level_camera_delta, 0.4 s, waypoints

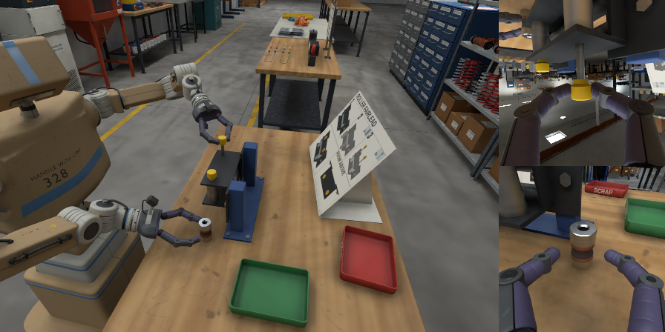R -133 587 532, 96 28 9, 10 0 -100, 54, tips 0 -35 146, 0 36 147. L -74 428 752, 48 39 -79, 86 -1 52, 19, tips 0 17 145, 0 -18 146. Base. Camera 627, 1 57 82, 100 -3 0

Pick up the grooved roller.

R518504502500500500485t500509500i500492500 L500542501501500501485t500474487i500537479 B500500500
